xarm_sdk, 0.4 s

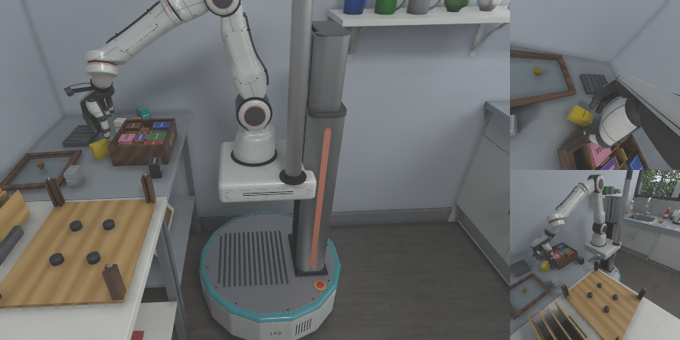R 610 -64 887, -3 0 -100, 68 -74 -2, 45, tips 21 33 176, 34 100 178, 9 100 178, -14 57 93, -30 55 85. Base. Camera 100 1063 1441, -3 -83 -55, -100 5 -1
arm.set_servo_cartesian([609.5, -63.7, 886.6, -178.6, 1.3, 42.7])
arm.set_gripper_position(283)
arm.move_thumb(21.1, 33.2, 176.3)
arm.move_index(34.2, 99.9, 177.8)
arm.move_middle(9.3, 99.9, 178.0)
arm.move_ring(-13.9, 56.7, 93.3)
arm.move_little(-30.4, 55.4, 84.6)
base.move(0.0, 0.0, 0.0)

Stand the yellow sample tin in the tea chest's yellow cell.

arm.set_servo_cartesian([630.6, -68.1, 864.0, -179.6, 0.1, 47.0])
arm.set_gripper_position(284)
arm.move_thumb(21.3, 33.2, 176.3)
arm.move_middle(9.2, 99.6, 178.0)
arm.move_little(-30.1, 55.5, 84.7)
base.move(-0.1, 0.1, 0.0)
